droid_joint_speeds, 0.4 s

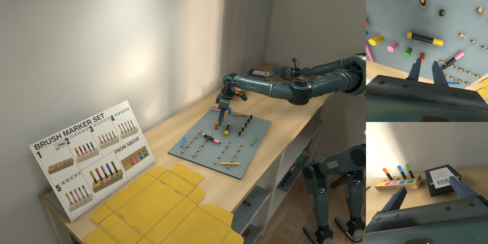R joints 78 -10 -113 43 -53 -14 -28, 661 209 109, 67 72 -18, 74 -68 0, 110. L joints 104 104 -104 65 85 -80 17, 237 763 94, 9 13 -99, -82 57 0, 29. Torso joints 352. Base. Camera -837 1265 795, 82 -23 -53, -27 -96 0

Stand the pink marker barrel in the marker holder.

[0.00, 0.00, 0.00, 0.00, 0.00, 0.00, 0.00, 0.00, 0.09, 0.30, -0.04, -0.11, 0.13, 0.42, -1.05, 0.74, 0.000, 0.000, 0.000, 0.000]
